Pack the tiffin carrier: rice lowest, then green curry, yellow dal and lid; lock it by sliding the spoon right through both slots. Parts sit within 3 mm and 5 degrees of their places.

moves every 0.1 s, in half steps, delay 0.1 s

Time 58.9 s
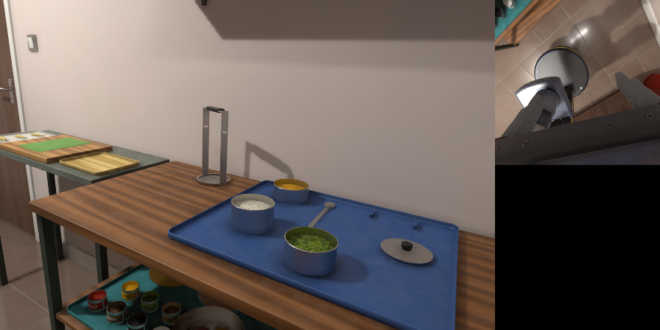C516 R422509322500600500561500421110e345478339

hold
B502498502
B507493506
B515485512
B523478518
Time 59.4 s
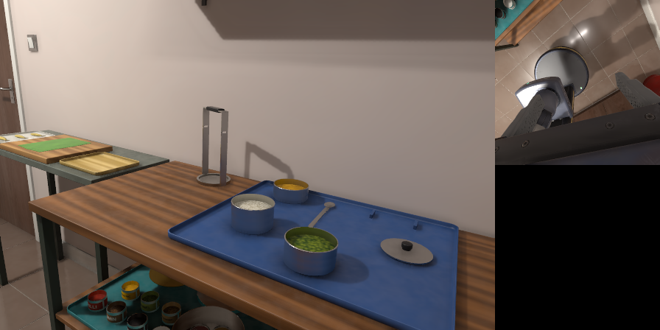C516 R425509323500600500562500422110e346478339

B530472523
B534467527
B540462532
B544459535
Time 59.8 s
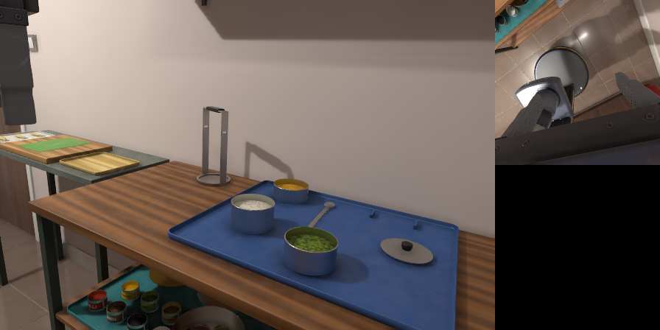C516 R444509328500600500568500427110e363478338

B547456537
B548454538
B548455538
B548456538
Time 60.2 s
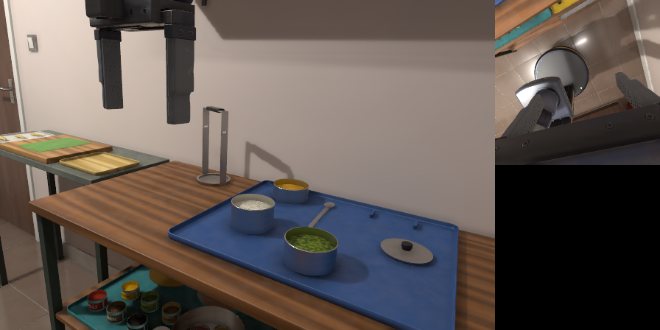C516 R472509340500600500576500435110e389478340

B544459535
B542461533
B536465529
B531470525
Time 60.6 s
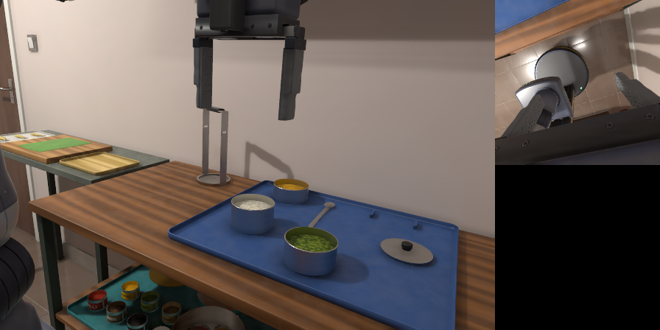C516 R499509355500600500583500444110e420478346

B524477520
B518483514
B510490508
hold
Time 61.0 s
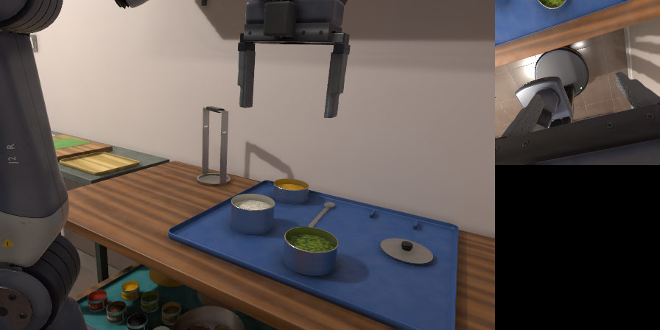C516 R510509362500600500585500448110e431478349

hold
R492512517504498497460
R491528538509496495460
R488542558513494492460
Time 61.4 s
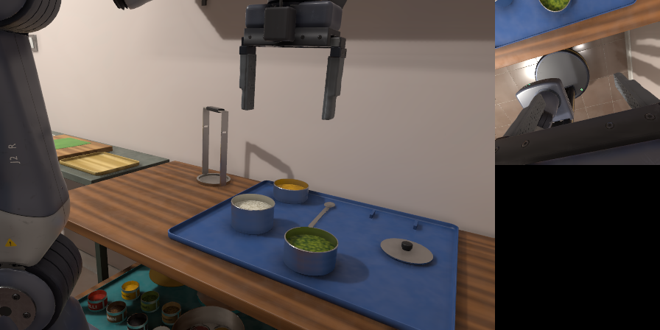C516 R509511364501600502586500449101e430478349

R484550575517494490460
R483556583521492489460
R483558583521492491460
R481558583521492491460
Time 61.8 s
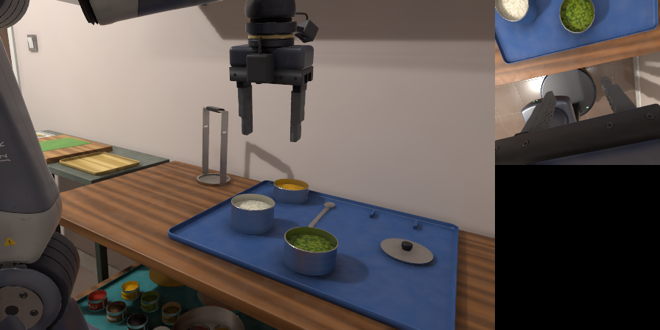C516 R505524383509598517589500454061e421478347

R480558586523492489467
R481558583523492489500
R482558585521492491500
R482558585521492491500
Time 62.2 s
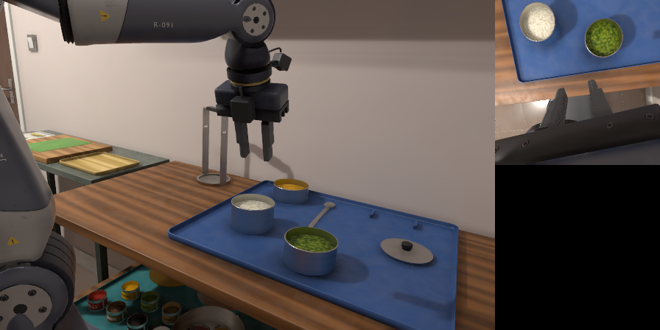C516 R502536399514594531591499459029e418478345

R481558583523490491500
R481556583523490493500
R482558585523492493500
R481556583523492493500
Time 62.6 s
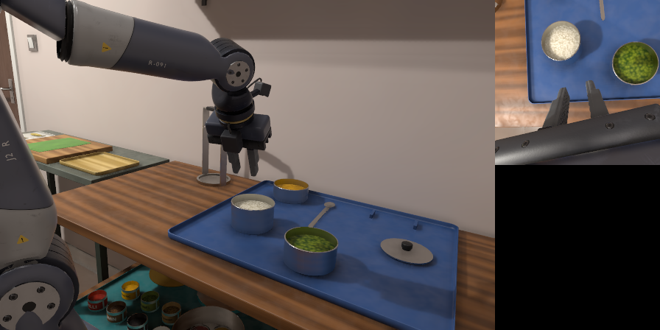C516 R497550420517586548594500466028e421478345

R479558584523492493500
R479558584523492493500
R481558583521492493500
R483554579521492493500
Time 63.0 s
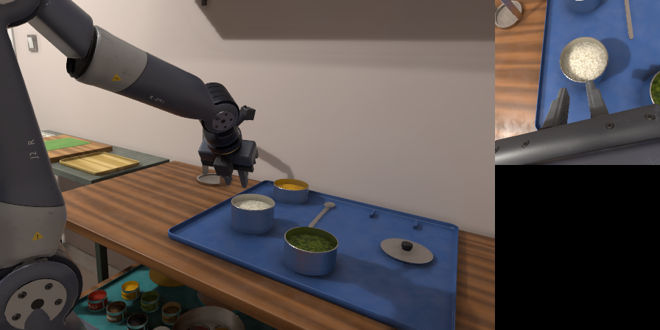C516 R493561437518577561596500471028e426478349

R483546569520492495500
R489536550514494496500
R493524533510496497500
R496510515
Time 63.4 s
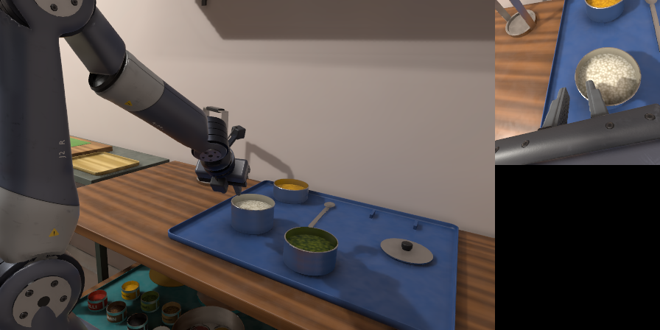C516 R490571451517568571597500477028e436479360

hold
hold
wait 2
R500498502
hold
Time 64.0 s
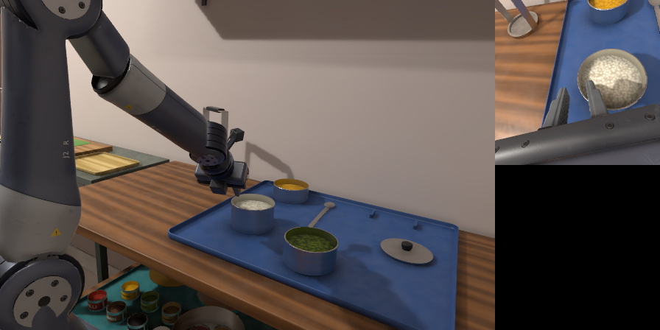C516 R490571452517567572597500477028e436479360

hold
hold
R506510513502500500500
R510522527
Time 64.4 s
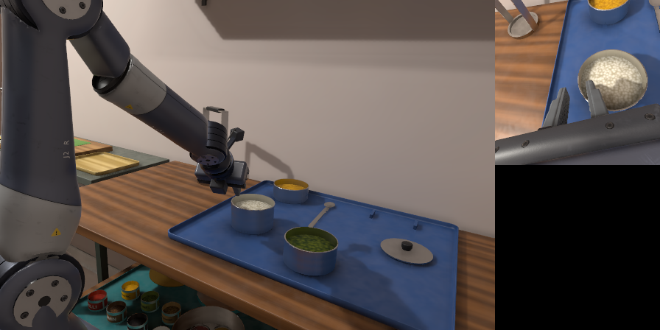C516 R490571452517567572597500477028e436479360

R510528527502498500500
R506528517
R503524510
R501520506
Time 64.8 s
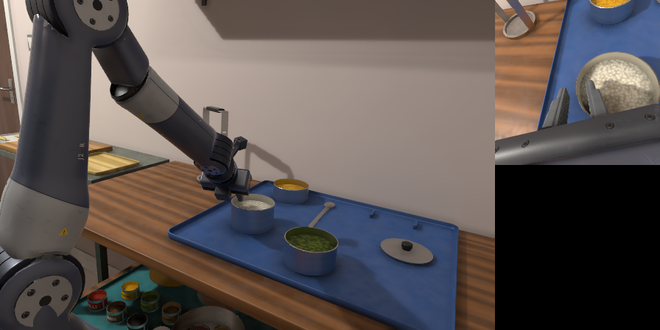C516 R492578458517566573597500478028e442481367

hold
R500502498
hold
R500500498500500500472
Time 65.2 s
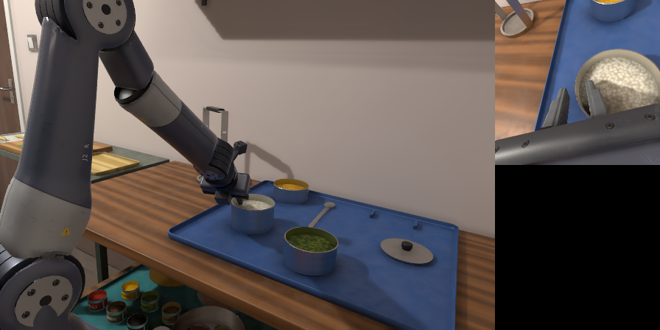C516 R492580458517566573597500478028e443482369

hold
hold
hold
hold
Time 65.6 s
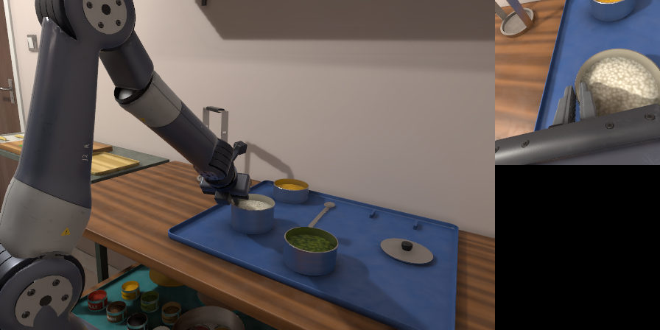C516 R492580458517566573598500478005e443482369

hold
hold
hold
R500480500
R498462502
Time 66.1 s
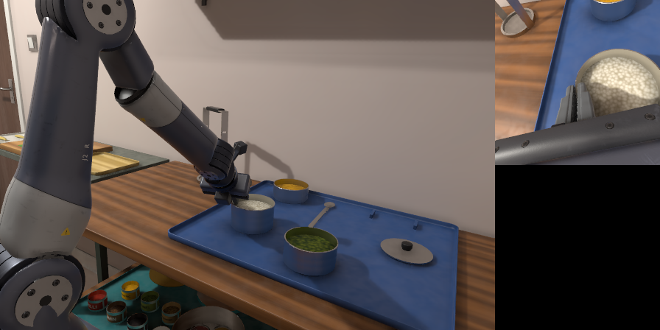C516 R492580458516566573598501478004e443482369

R486450518
R469446537
R453454557
R442466573502500498500
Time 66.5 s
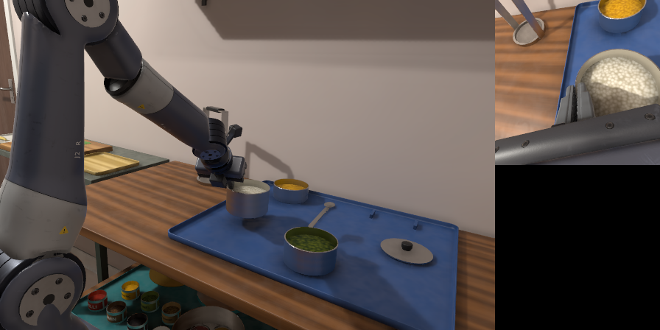C516 R485569466516567573597501478004e438480366

R436476580
R436482578
R436488576
R436492576
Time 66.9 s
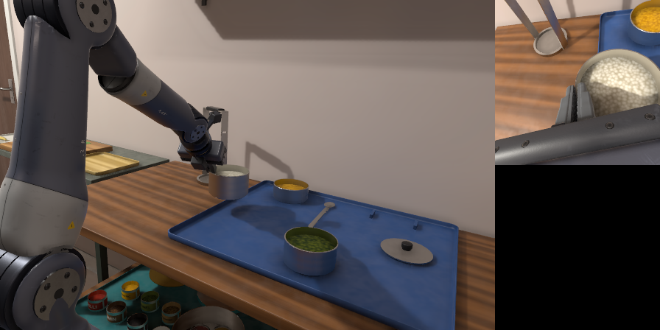C516 R473566481517567573597500477004e436481371

R436498578
R436502578
R434506578
R434510580
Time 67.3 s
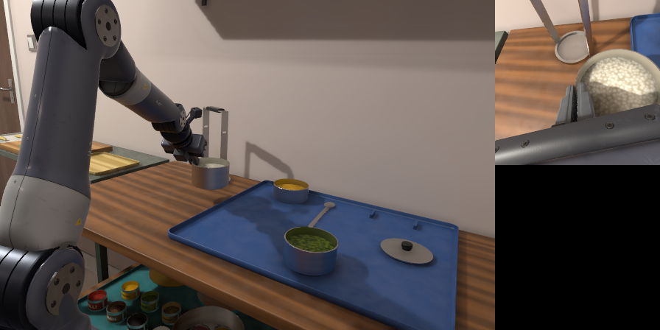C516 R457567501517567572597500477004e433486386

R436512578
R436514578
R436516578
R440516573
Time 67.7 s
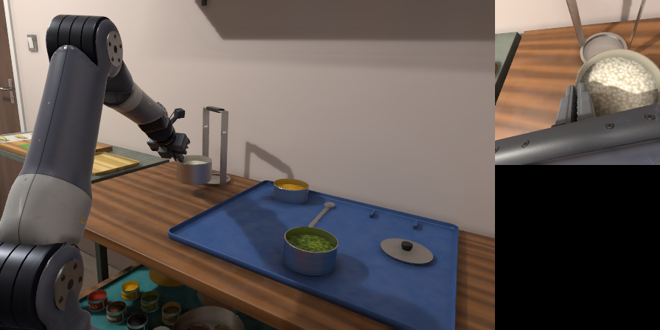C516 R444570517517567572597500477004e430492397

R451512557
R469508537
R484500516
R496496503
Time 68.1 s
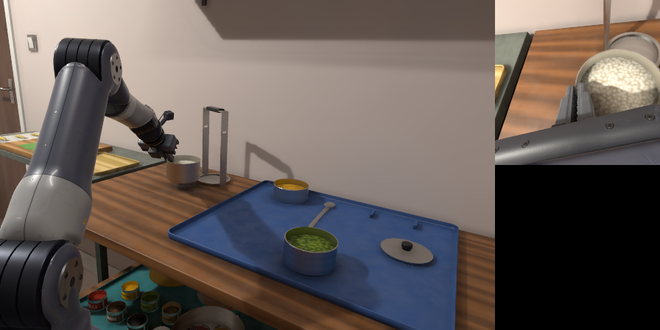C516 R435574529517567573597500476004e425501409

hold
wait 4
R503494495
hold
hold
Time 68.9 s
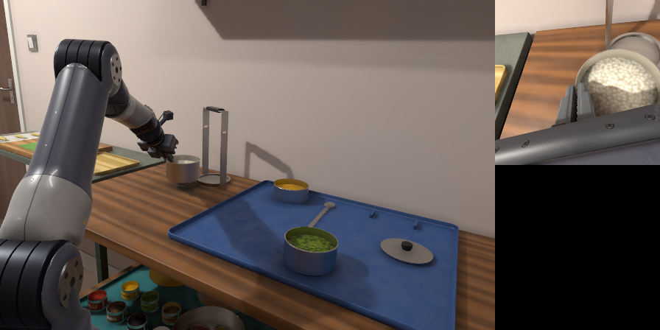C516 R435573529517566573597500477004e425500409

R499496496
hold
R510496503
R527500516498500500500
R542502528
R553502535498500500500
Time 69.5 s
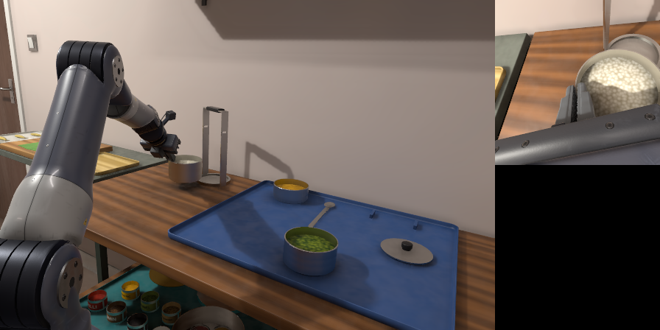C516 R437574531517567572597501477004e426502410

R556502537498500502500
R553502535498500502500
R549500532
R542500528
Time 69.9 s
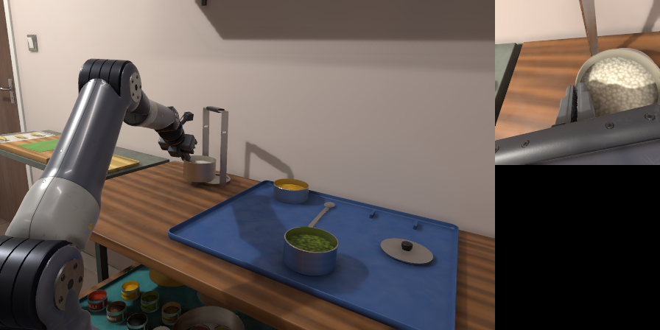C516 R449575539515569571597503477004e432509417

R534498524
R531496518
R524500513
R515508508
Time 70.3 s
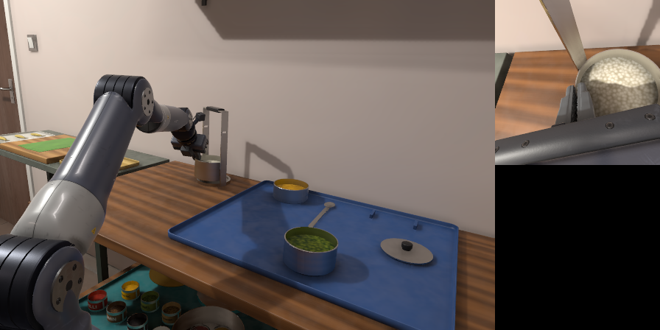C516 R457576545515569571597503477004e436516422

R506512503501500496500
R501514496505502491500
R497506494505500491500
hold
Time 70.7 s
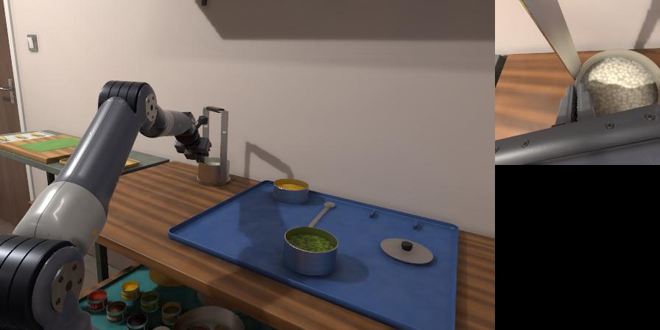C516 R459579547517567572597500476004e437518423

hold
R493500479
R486498460
R482500442
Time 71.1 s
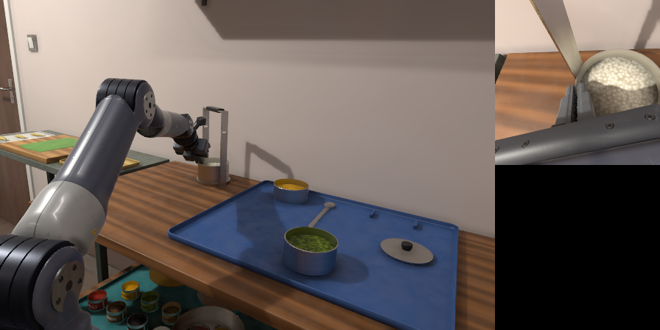C516 R458579545518566573597499477004e436516422

R481498438
R481498436
R481498436
R481498436
